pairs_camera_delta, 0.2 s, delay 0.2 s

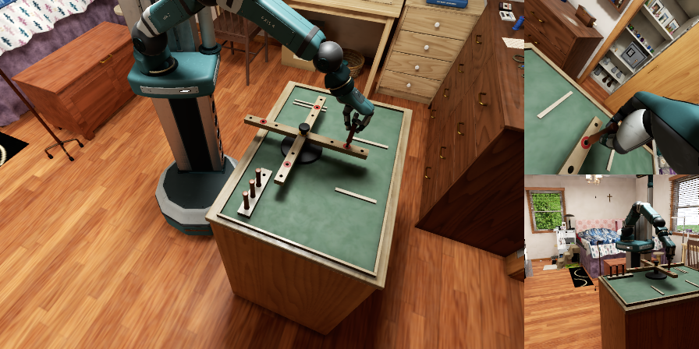R 277 -141 858, 1 62 78, 90 34 -27, 3, tips 15 35 124, 15 61 125, 7 45 63. Base. Camera 767, -1 -61 -79

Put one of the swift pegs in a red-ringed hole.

position x=-1 y=+3 z=+7 rotation rx=-0.2 ry=+0.3 rz=-0.3 grip=-3 thumb thumb_x=+1 thumb_y=+15 thumb_z=-5 index index_x=+2 index_y=-14 index_z=-5 middle middle_x=+0 middle_y=+0 middle_z=+0 | base forward=+0 left=+0 turn_left=+0.0
